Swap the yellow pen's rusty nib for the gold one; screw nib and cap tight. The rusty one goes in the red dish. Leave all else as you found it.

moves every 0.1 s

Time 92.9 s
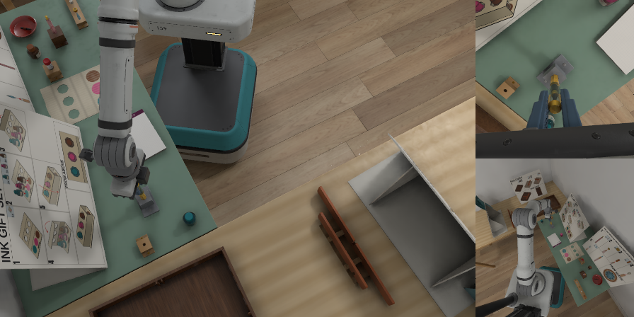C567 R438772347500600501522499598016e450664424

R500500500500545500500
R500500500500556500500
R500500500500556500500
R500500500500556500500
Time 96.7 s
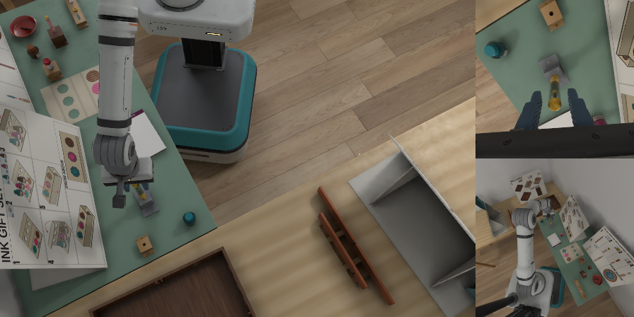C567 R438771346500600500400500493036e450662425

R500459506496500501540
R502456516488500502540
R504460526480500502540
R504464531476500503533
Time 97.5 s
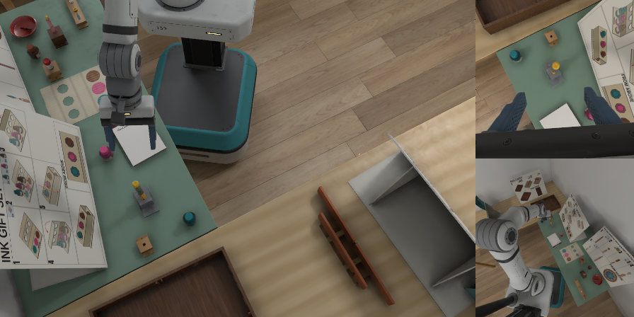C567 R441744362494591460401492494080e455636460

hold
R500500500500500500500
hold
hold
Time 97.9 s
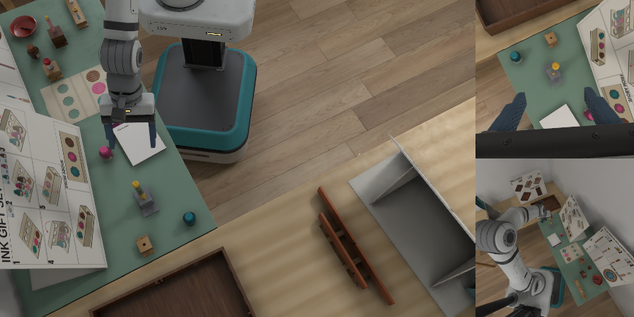C567 R441743362494591459401491495080e455636461

hold
hold
hold
hold
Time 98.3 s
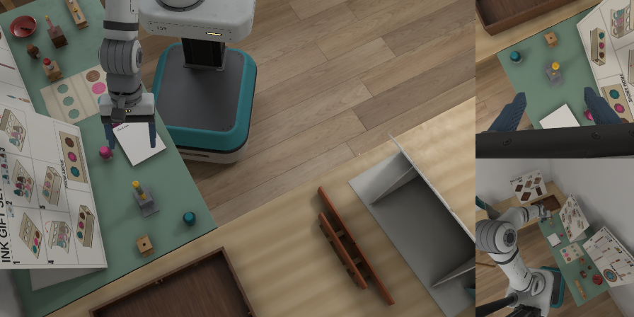C567 R441743362494591459401491495080e455636461

hold
hold
hold
hold
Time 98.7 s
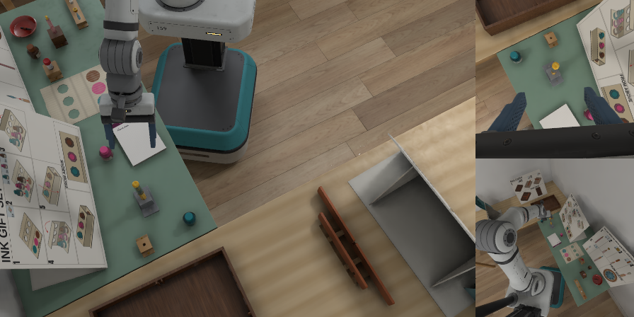C567 R441743362494591459401491495080e455636461

done
